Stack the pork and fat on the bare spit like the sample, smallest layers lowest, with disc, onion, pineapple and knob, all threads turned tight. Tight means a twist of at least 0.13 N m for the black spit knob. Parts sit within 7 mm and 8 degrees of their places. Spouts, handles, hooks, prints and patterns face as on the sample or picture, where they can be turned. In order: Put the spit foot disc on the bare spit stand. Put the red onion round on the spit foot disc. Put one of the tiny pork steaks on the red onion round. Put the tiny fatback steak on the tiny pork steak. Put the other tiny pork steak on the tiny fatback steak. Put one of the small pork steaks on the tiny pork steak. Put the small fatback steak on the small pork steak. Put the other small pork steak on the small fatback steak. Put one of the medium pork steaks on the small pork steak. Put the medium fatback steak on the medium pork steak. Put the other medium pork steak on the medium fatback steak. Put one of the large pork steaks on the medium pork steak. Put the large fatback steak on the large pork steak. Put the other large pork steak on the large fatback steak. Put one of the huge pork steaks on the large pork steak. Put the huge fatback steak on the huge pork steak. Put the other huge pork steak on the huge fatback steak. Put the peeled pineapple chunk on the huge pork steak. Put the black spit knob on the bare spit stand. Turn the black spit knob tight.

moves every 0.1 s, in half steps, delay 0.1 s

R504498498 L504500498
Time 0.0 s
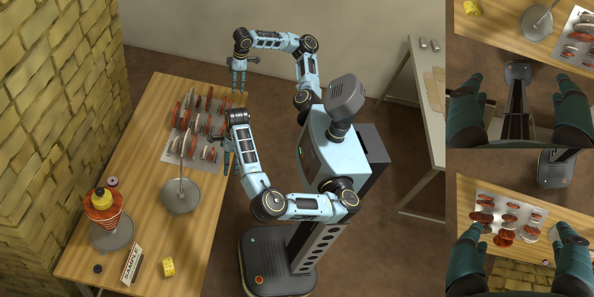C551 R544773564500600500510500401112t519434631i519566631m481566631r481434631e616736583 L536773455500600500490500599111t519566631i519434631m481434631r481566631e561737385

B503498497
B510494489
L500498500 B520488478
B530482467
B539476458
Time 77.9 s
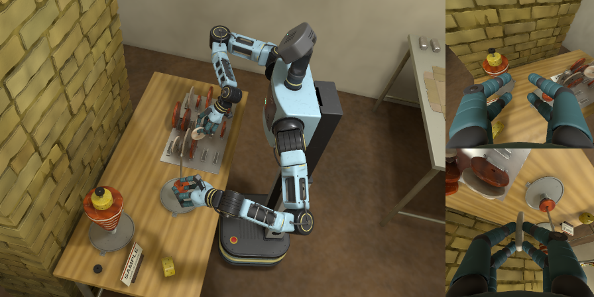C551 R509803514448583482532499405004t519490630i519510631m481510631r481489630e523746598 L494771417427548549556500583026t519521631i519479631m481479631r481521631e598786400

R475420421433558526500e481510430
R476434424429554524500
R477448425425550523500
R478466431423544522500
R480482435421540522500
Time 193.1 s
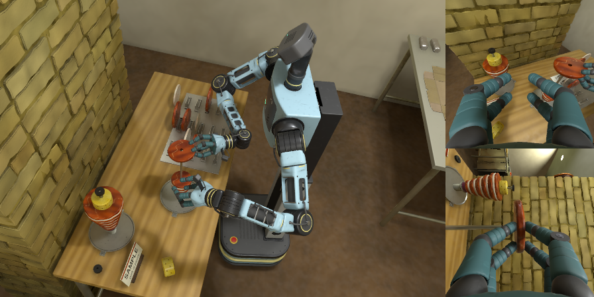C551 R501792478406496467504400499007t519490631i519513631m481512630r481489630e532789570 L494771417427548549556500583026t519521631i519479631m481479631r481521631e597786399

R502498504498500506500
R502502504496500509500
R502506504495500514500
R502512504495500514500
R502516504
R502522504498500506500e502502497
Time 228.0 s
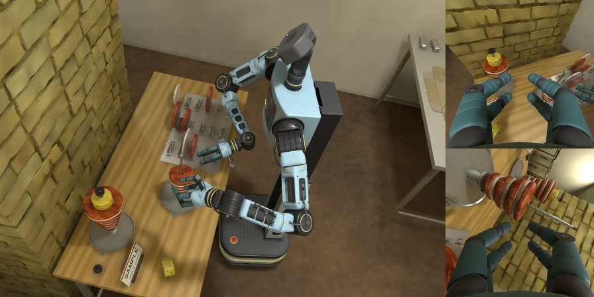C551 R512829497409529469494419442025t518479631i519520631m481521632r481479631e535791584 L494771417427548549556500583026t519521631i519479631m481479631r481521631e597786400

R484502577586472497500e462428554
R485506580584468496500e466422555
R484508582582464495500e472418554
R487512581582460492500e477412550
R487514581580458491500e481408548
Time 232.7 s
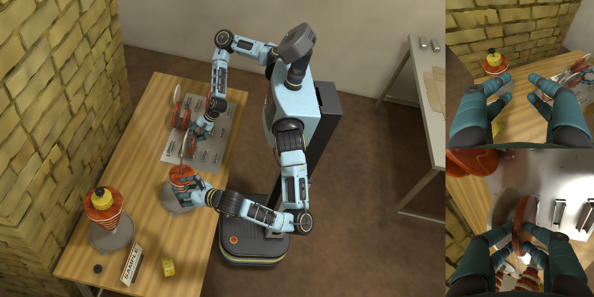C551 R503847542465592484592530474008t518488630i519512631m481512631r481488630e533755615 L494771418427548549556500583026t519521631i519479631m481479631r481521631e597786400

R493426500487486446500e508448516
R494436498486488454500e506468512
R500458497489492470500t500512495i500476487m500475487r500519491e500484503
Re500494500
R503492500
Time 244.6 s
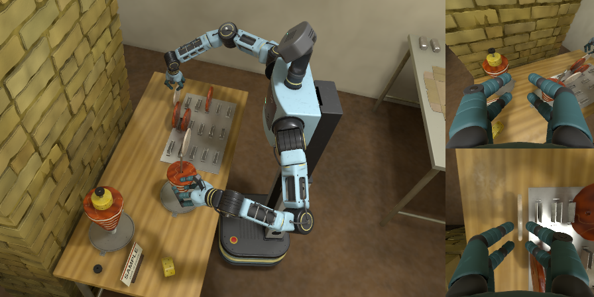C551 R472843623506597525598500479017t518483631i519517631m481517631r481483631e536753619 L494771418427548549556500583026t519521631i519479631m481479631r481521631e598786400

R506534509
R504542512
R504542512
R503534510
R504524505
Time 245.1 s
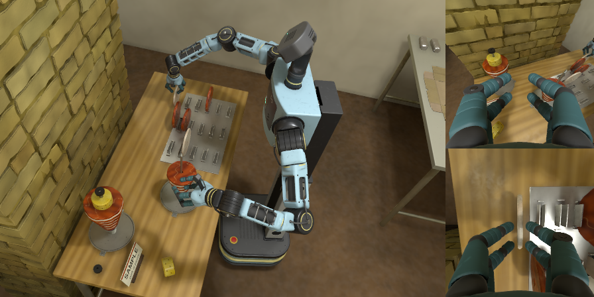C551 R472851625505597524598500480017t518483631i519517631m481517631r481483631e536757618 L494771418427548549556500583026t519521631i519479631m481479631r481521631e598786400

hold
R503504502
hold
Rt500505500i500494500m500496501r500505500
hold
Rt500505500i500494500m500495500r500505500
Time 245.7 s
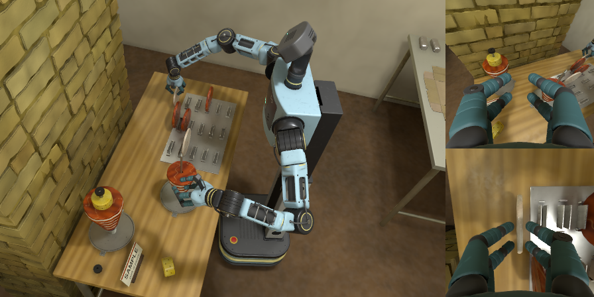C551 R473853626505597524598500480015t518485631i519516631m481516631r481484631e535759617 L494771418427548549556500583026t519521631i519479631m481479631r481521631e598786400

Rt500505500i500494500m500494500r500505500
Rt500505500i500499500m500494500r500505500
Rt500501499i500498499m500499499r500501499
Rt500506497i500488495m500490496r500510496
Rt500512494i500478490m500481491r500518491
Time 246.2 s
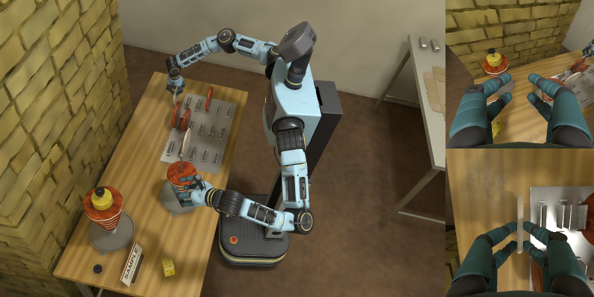C551 R473853626505597524598500480006t518490632i519513632m481512632r481489632e535759617 L494771418427548549556500583026t519521631i519479631m481479631r481521631e598786400

Rt500516492i500474486m500476487r500524487
R503492500
R503484500
R502468501
R502454501
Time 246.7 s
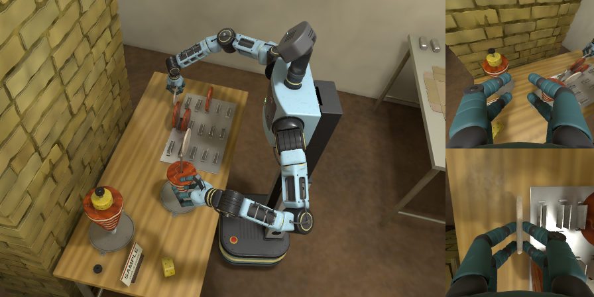C551 R473852626505597524598500480003t518490631i519510631m481509631r481490631e536759617 L494771418427548549556500583026t519521631i519479631m481479631r481521631e598786400

R503440500
R503432500
R503434500e510462514
R503444500
R503464500
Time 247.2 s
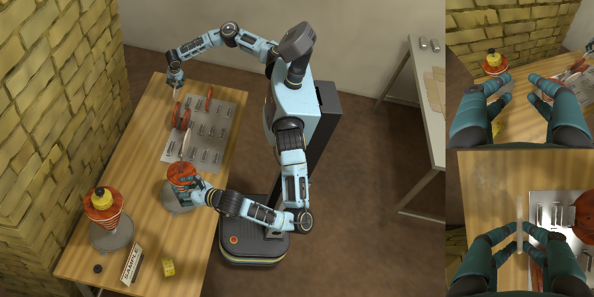C551 R473839626504597524598500480003t518491631i519510631m481509631r481490631e539751622 L494771418427548549556500583026t519521631i519479631m481479631r481521631e598786400

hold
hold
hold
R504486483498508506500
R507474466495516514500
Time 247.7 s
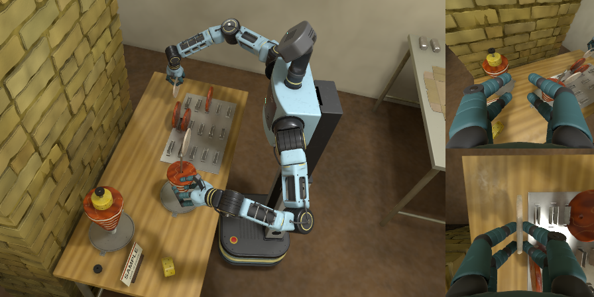C551 R472836626505597524598500480003t518490631i519510631m481509631r481490631e539750622 L494771418427548549556500583026t519521631i519479631m481479631r481521631e598786400

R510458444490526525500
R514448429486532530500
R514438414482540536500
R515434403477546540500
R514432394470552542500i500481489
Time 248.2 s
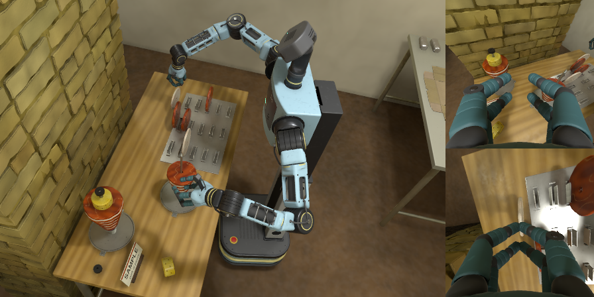C551 R474827612489598516589517459000t518494629i519505629m481505629r481495629e548745630 L494771418427548549556500583026t519521631i519479631m481479631r481521631e598786400

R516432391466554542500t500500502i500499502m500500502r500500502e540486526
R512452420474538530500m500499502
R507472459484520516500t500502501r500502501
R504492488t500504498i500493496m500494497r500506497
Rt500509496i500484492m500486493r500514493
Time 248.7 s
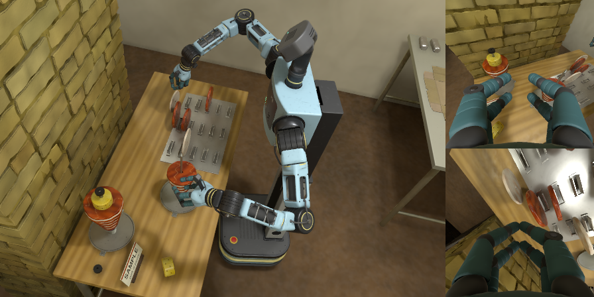C551 R476816594470595506569526432000t518493631i519507632m481507632r481493631e553743633 L494771418427548549556500583026t519521631i519479631m481479631r481521631e598785400

Rt500504499i500493497m500494498r500506498
R501504506501498498500t500503499m500495498r500505498e500512500 Le495508494
R498514516502492494500t500498499i500500499m500501499r500500499
R496530529503484490500t500492500i500507500m500507500r500493500
R492546546503476482500t500490500i500511500m500511500r500489500
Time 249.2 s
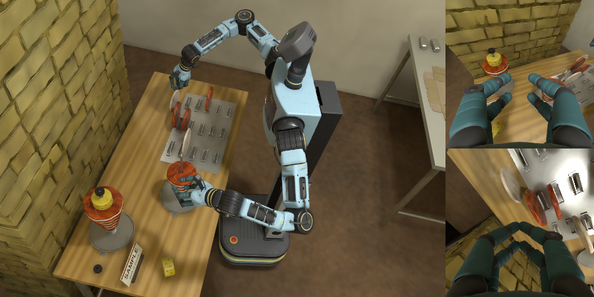C551 R476817595471596505570525433000t518493631i519506631m481507631r481493631e553745633 L494771418427548549556500583026t519521631i519479631m481479631r481521631e598786400

R490560556503472478500i500510500
R487568564503468475500
R488570565503466475500t500499500m500502500r500498500
R488570565500464476500i500501500
R489564561499466477500
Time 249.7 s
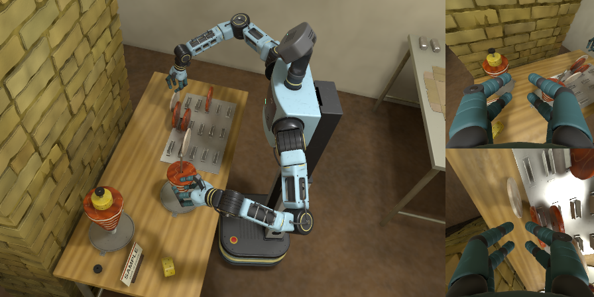C551 R473830607486599502585513450017t518483631i519517631m481517631r481483631e548749630 L494771418427548549556500583026t519521631i519479631m481479631r481521631e598786400

R490554552498470482500
R494542540499478487500
R498524523500486493500
R500510510
hold
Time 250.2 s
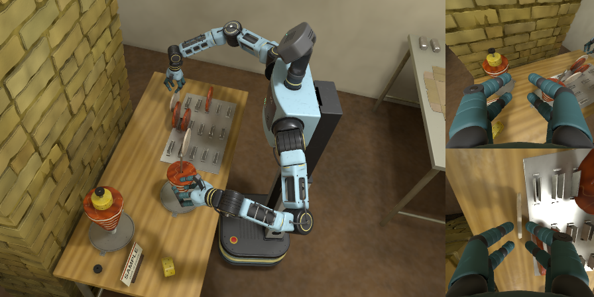C551 R471841617500600499595500468017t518483631i519517631m481517631r481483631e541755624 L493771418427548549556500583026t519521631i519479631m481479631r481521631e598786400

hold
hold
R502504501
R502510501
R502524501
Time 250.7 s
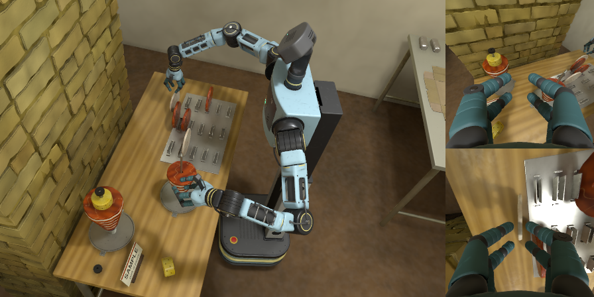C551 R471842617500600500595500469017t518483631i519517631m481517631r481483631e541755624 L494771418427548549556500583026t519521631i519479631m481479631r481521631e598786400

R503536500502500501500
R504544501e489516485
R504544501
R503536500
R502524501
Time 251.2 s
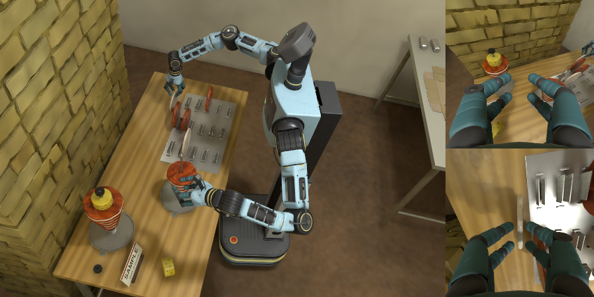C551 R471850617500600500595500469017t518483631i519517631m481517631r481483631e539758622 L494771418427548549556500583026t519521631i519479631m481479631r481521631e598786400

R502512501
hold
hold
Rt500505500i500495500m500495500r500505500
hold
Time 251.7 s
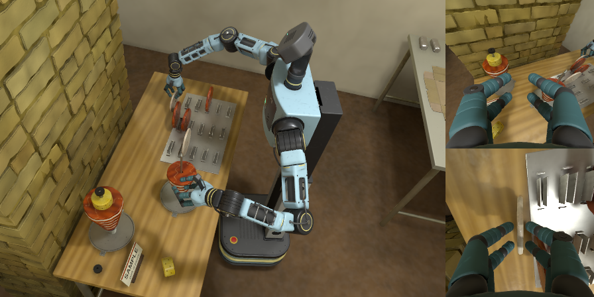C551 R471853618500600500595501469017t518483631i519517631m481517631r481483631e539760620 L494771418427548549556500583026t519521631i519479631m481479631r481521631e598786400

Rt500505500i500495500m500494500r500505500
Rt500505500i500494500m500494500r500505500
Rt500505500i500494500m500494500r500505500
Rt500501499i500498499m500498499r500502499
Rt500506496i500489494m500489494r500510495
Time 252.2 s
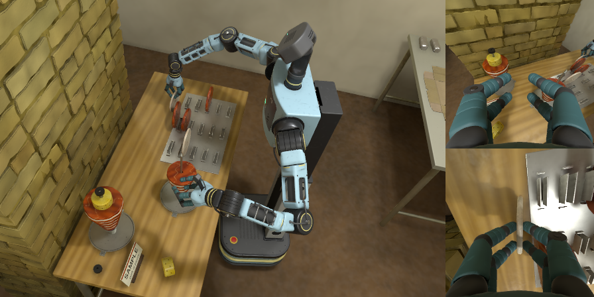C551 R471852618499600500595501469006t518489632i519511632m481511632r481489632e539760620 L494771418427548549556500583026t519521631i519479631m481479631r481521631e598786400

Rt500512493i500480489m500481489r500519490
Rt500516492i500476486m500476486r500524487
R503492500t500515493i500477488m500477488r500523488
R503482500i500478488m500478488
R503468500
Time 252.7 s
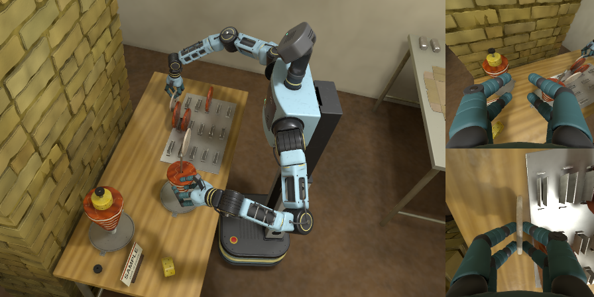C551 R471852618500600500595501469003t518490630i519510631m481509631r481490631e539760620 L493771418427548549556500583026t519521631i519479631m481479631r481521631e598786400

R503456500
R503440500
R503430500
R502432501
R503444500
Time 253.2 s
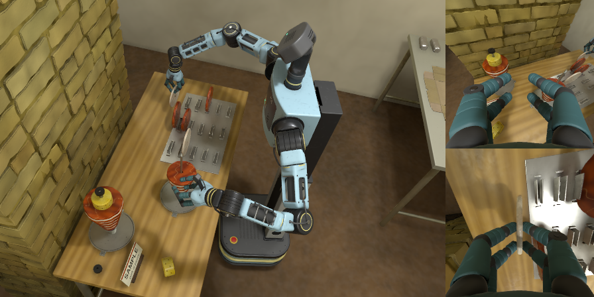C551 R471841618499600501595501469003t518490630i519510631m481509631r481490631e541755624 L494771418427548549556500583026t519521631i519479631m481479631r481521631e598786400

R503464500
R503482500
hold
hold
hold
hold
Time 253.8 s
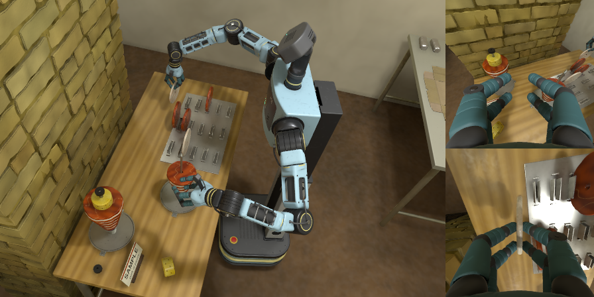C551 R471836618500600500595501469003t518490630i519510631m481509631r481490631e543753626 L494771418427548549556500583026t519521631i519479631m481479631r481521631e598786400

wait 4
R506480485497508505500e503486507
R505460469493516510500
R507438449488526516500
R509424435486534520500
R511416422481542523500
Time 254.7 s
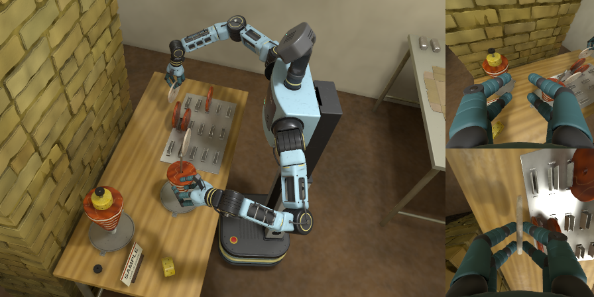C551 R471829612493600497591505459003t518490630i519510631m481509631r481490631e546749628 L493771418427548549556500583026t519521631i519479631m481479631r481521631e598786400

R514412412477548525500
R515412403472552526500
R518412395466554527500
R520416389460556525500e536490518
R523422384455556525500e531490515
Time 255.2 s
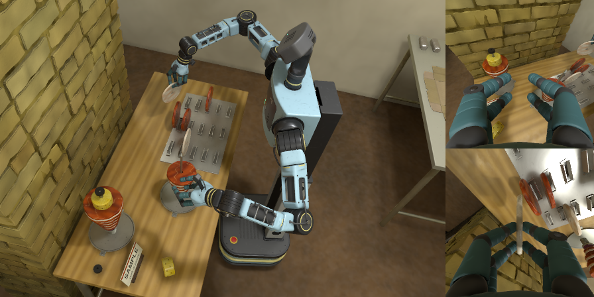C551 R474811592470594485568510427003t518490630i519510631m481509631r481490631e556746635 L494771418427548549556500583026t519521631i519479631m481479631r481521631e598786400

R526430381451556524500e524494512
R527436379448554525500e514498505
R526442376445552522500e503500502
R527448375441552522500
R527454372435550520500
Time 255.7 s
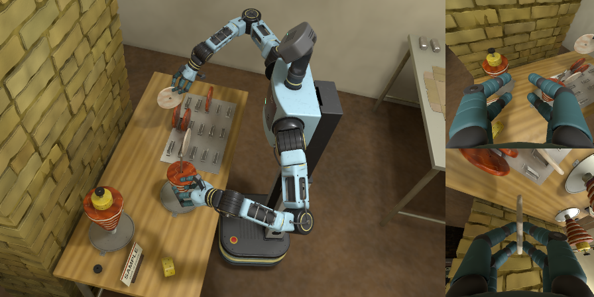C551 R478797566446579472532489406003t518490630i519510631m481509631r481490631e560744637 L494771418427548549556500583026t519521631i519479631m481479631r481521631e598786400

R527458372433546519500
R528462370428542518500
R530466372425538516500
R531470370421534515500
R534472369421530515500t500513494r500523487e423574436
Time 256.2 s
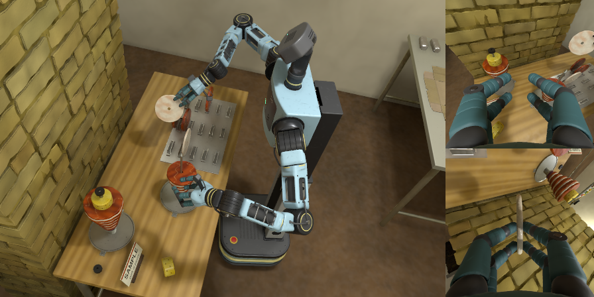C551 R483788538425553460505445417003t518490630i519510631m481509631r481490630e552749632 L494771418427548549556500583026t519521631i519479631m481479631r481521631e598786400

R536478369419526514500e423588418
R541482370419522514500e430602401
R541488372421516511500e444610392
R546494376427512510500e462614385
R548504384434508510500e478606382
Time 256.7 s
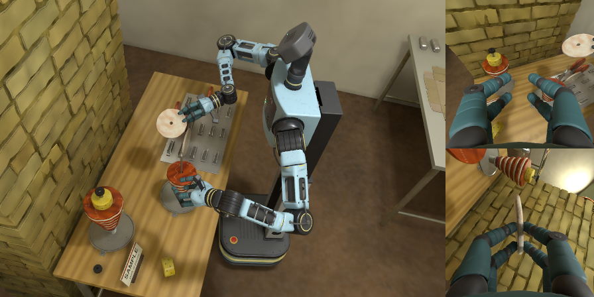C551 R490784510414521453499408460003t518491630i519510631m481510631r481491630e536767615 L494771417427548549556500583026t519521631i519479631m481479631r481521631e598786400

R550512391443506508500e493596385
R551520401454502506500e504582395
R548524411462500505500e511568405
R543528430475500504500i500477487m500476487r500522488e514552422
R535530447483500503500e514538439
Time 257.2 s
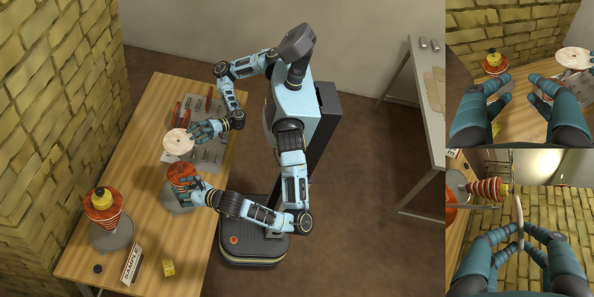C551 R499787488412500452503400496003t518491630i519510631m481510631r481491630e534787591 L494771417427548549556500583026t519521631i519479631m481479631r481521631e598786400

R525526469
R513518485496498502500
R506510499
hold
R502500504
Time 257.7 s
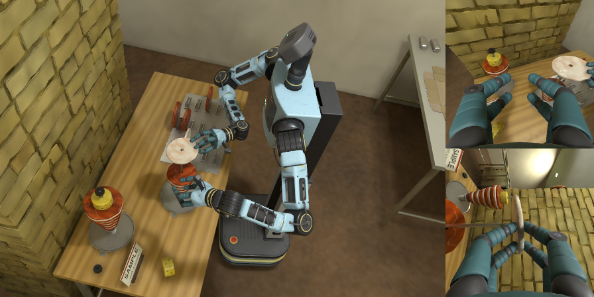C551 R503791482412496452504400501003t518491630i519510631m481510631r481491630e536792583 L494771418427548549556500583026t519521631i519479631m481479631r481521631e597786400

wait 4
R502496504
hold
hold
R502498504
hold
Rt500512496i500476487m500475486r500521489
R503498502499500502500
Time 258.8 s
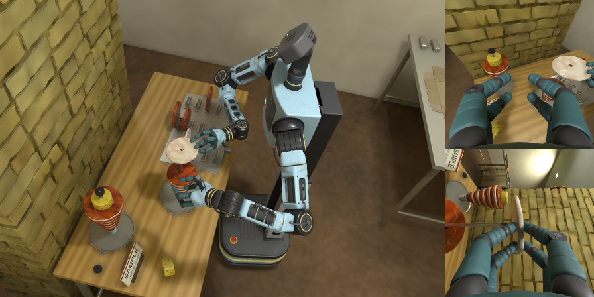C551 R503791482412496452504400501003t518491630i519510631m481510631r481491630e536792584 L494771417427548549556500583026t519521631i519479631m481479631r481521631e597786400

R502500501497500505500
R502504501493500510500
R502510501491500516500
R502514501489500519500
R502518501490500517500
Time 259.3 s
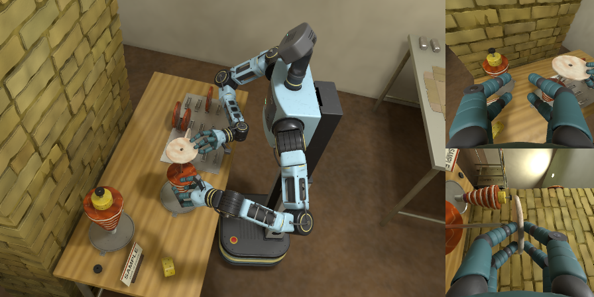C551 R503792482413490452509401505003t518491630i519510631m481510631r481491630e537793583 L494771417427548549556500583026t519521631i519479631m481479631r481521631e597786400

R502520501
R500528503
R500536503
R502552504e507508493
R503566502501500498500e510512490
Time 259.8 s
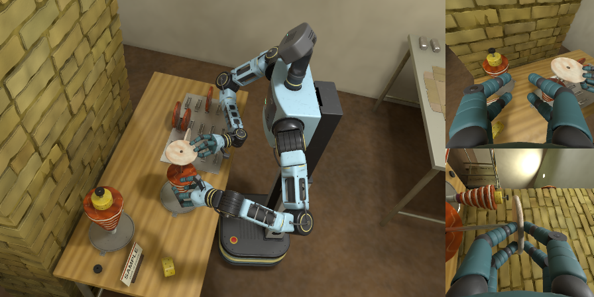C551 R502797482414483453515402508003t518491630i519510631m481510631r481491630e538795583 L494771417427548549556500583026t519521631i519479631m481479631r481521631e597786400

R503584502506500492500e514514490
R502592501509500484500e519518491
R502588501512500476500e515514496
R503576502514500473500e510510500
R502554504513500475500
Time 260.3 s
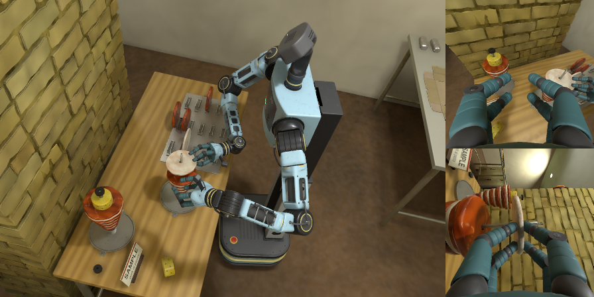C551 R502815482413491452508400504003t518491630i519510631m481510631r481491630e541798581 L494771417427548549556500583026t519521631i519479631m481479631r481521631e598786400

R500536503511500481500t500509496i500481490m500481490r500516492
R500518503t500503499i500493497m500493497r500506498
R502506501t500499500i500501500m500501500r500499500
Rt500497500i500503500m500503500r500497500
Rt500495500i500504500m500504500r500495500
